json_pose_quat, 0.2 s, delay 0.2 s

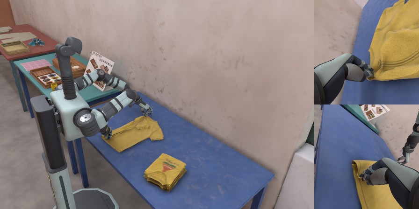R 261 57 26, -1 9 -100, 69 73 6, 0, tips 8 40 103, 18 37 104, 2 44 107, -11 38 102. L 639 148 37, 7 2 -100, -68 73 -3, 0, tips 12 -35 104, 19 -42 106, 3 -40 105, -11 -77 102. Base. Camera -253 -1327 1151, 48 71 -51, 83 -55 2
{"right": {"position": [0.261, 0.057, 0.026], "rotation": [0.020, -0.368, -0.929, -0.041], "gripper": 0.000, "thumb": [0.008, 0.040, 0.103], "index": [0.018, 0.037, 0.104], "middle": [0.002, 0.044, 0.107], "ring": [-0.011, 0.038, 0.102]}, "left": {"position": [0.639, 0.148, 0.037], "rotation": [0.037, -0.367, 0.930, -0.002], "gripper": 0.000, "thumb": [0.012, -0.035, 0.104], "index": [0.019, -0.042, 0.106], "middle": [0.003, -0.040, 0.105], "ring": [-0.011, -0.077, 0.102]}, "base": [0.000, 0.000, 0.000]}

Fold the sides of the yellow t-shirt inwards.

{"right": {"position": [0.262, 0.058, 0.026], "rotation": [0.021, -0.363, -0.931, -0.040], "thumb": [0.019, 0.075, 0.077], "index": [0.015, 0.016, 0.091], "middle": [0.005, 0.028, 0.098], "ring": [-0.011, 0.039, 0.102]}, "left": {"position": [0.638, 0.154, 0.037], "rotation": [0.054, -0.350, 0.935, 0.008], "thumb": [0.019, -0.073, 0.078], "index": [0.014, -0.022, 0.094], "middle": [0.005, -0.027, 0.097]}}
